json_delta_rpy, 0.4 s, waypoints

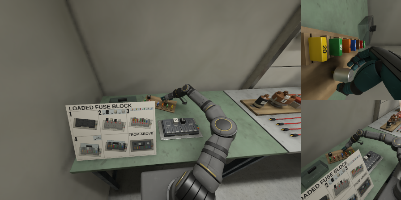R 642 -38 46, 57 1 -82, -1 100 0, 42, tips 13 12 105, 17 66 105, 3 67 105. Base. Camera 24 151 592, 75 -7 -66, -9 -100 0

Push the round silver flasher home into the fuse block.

{"arm": {"position": {"x": 0.0, "y": 0.1, "z": -2.4}, "grip": 0.47, "thumb": {"thumb_x": 0.0, "thumb_y": 3.9, "thumb_z": 0.0}, "index": {"index_x": 0.0, "index_y": -3.0, "index_z": 0.0}, "middle": {"middle_x": 0.0, "middle_y": -3.0, "middle_z": 0.0}}}
